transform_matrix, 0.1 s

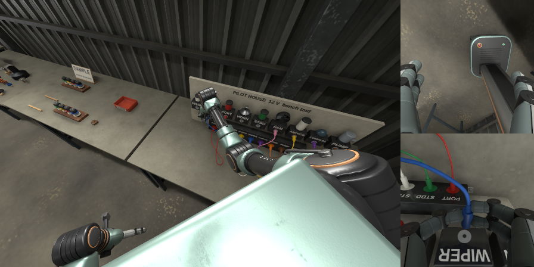R 620 -330 174, 22 -18 -96, 65 76 0, 6, tips 0 -13 128, 12 10 130, -12 11 130. L 232 247 131, 0 -1 -100, -9 -100 1, 126, tips 0 75 145, 12 -74 147, -12 -74 147. Base. Head -26 53. Camera 119 -33 798, 54 -26 -80, -44 -90 0
right matrix: -0.726 0.652 0.219 0.620 0.626 0.758 -0.184 -0.330 -0.286 0.003 -0.958 0.174; gripper: 0.006; thumb: 0.000 -0.013 0.128; index: 0.012 0.010 0.130; middle: -0.012 0.011 0.130
left matrix: 0.996 -0.087 -0.004 0.232 -0.087 -0.996 -0.013 0.247 -0.003 0.014 -1.000 0.131; gripper: 0.126; thumb: 0.000 0.075 0.145; index: 0.012 -0.074 0.147; middle: -0.012 -0.074 0.147
base: 0.000 0.000 0.000
head: -0.451 0.931

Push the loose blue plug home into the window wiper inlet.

right matrix: -0.725 0.653 0.219 0.621 0.627 0.757 -0.184 -0.330 -0.286 0.004 -0.958 0.174; gripper: 0.000; thumb: 0.000 0.010 0.111; index: 0.012 -0.010 0.117; middle: -0.012 -0.010 0.117
left matrix: 0.996 -0.087 -0.005 0.232 -0.087 -0.996 -0.013 0.247 -0.004 0.013 -1.000 0.131
